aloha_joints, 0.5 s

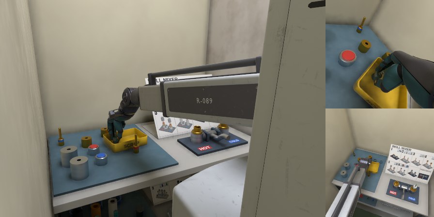R joints -12 79 118 7 -40 -11, 730 175 47, 3 1 -100, 95 32 3, 16, tips 15 33 121, 23 64 122, 6 65 122, -8 28 64, -17 31 56. Torso joints 699. Base. Camera -147 353 433, 88 -39 -28, -40 -92 2
[-0.209, 1.375, 0.118, 0.119, -0.702, -0.186, 0.17, 0.015, 0.033, 0.121, 0.023, 0.064, 0.122, 0.006, 0.065, 0.122, -0.008, 0.028, 0.064, -0.017, 0.031, 0.056, 0.699, 0.000, 0.000, 0.000]

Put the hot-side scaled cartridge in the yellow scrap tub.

[-0.209, 1.369, 0.118, 0.119, -0.696, -0.186, 0.16, 0.015, 0.032, 0.121, 0.023, 0.065, 0.122, 0.006, 0.066, 0.122, -0.008, 0.029, 0.064, -0.017, 0.031, 0.057, 0.699, 0.000, 0.000, 0.000]
